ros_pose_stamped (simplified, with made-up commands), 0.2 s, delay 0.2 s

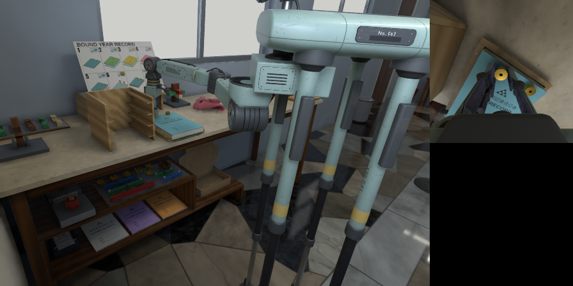R 660 -495 63, 0 0 -100, -19 -98 0, 23. Base. Camera 300 802 521, 3 -91 -42, -100 -6 6
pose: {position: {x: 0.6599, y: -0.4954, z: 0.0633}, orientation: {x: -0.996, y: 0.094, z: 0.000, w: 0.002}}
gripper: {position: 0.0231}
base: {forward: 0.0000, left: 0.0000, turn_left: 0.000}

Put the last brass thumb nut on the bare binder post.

pose: {position: {x: 0.6588, y: -0.4957, z: 0.0622}, orientation: {x: -0.864, y: 0.503, z: -0.001, w: 0.001}}
gripper: {position: 0.0124}
